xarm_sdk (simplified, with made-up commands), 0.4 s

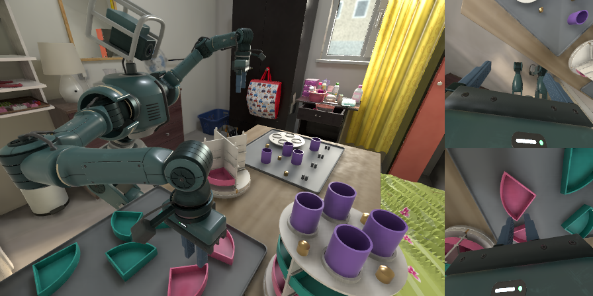R 431 -548 873, 0 0 -100, -89 45 0, 22. L 460 170 1067, 0 0 -100, -12 -99 0, 110. Base. Camera 515 -791 1240, -13 88 -46, 99 15 2
right.set_servo_cartesian([431.4, -547.8, 872.5, 179.8, 0.1, -116.9])
right.set_gripper_position(174)
left.set_servo_cartesian([460.1, 169.8, 1067.3, 179.9, 0.0, -6.9])
left.set_gripper_position(848)
base.move(0.0, 0.0, 0.0)

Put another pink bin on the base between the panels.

right.set_servo_cartesian([444.2, -590.2, 854.8, 180.0, -0.4, -118.3])
left.set_servo_cartesian([460.3, 170.0, 1066.9, 179.9, 0.0, -6.9])
base.move(0.0, 0.1, 0.0)
